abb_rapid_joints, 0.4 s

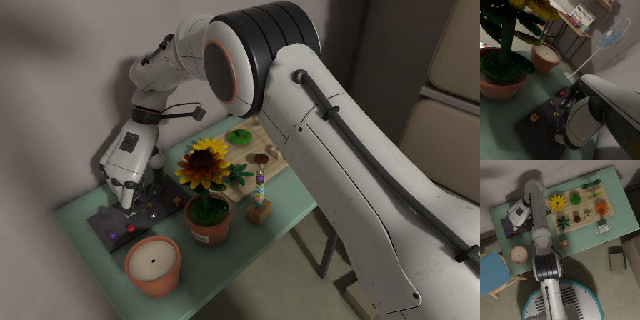R joints 8 61 60 -119 -97 78, 686 18 783, 0 -1 -100, -38 92 -1, 8, tips 24 45 155, 25 88 157, 9 62 105, -14 57 94, -30 56 85. Torso joints 497. Base. Camera 156 181 1368, 57 -48 -67, -65 -76 -2
MoveAbsJ [7.8,61.3,59.5,-118.9,-97.5,78.3], vmax, fine, tool0;
g_MoveTo 8.5;
Set_thumb [24.4,45.3,154.8];
Set_index [25.3,88.1,156.7];
Set_middle [9.1,62.0,105.2];
Set_ring [-13.9,57.0,94.0];
Set_little [-30.2,55.6,84.6];
Set_torso [496.7];
Set_base [0.0,0.0,0.0];

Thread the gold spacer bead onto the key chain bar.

MoveAbsJ [7.8,62.6,59.4,-119.3,-95.9,77.0], vmax, fine, tool0;
g_MoveTo 8.2;
Set_thumb [24.5,45.1,154.9];
Set_middle [9.1,61.7,104.9];
Set_ring [-14.0,56.7,94.2];
Set_little [-29.5,55.5,84.0];
Set_base [0.0,0.1,0.0];
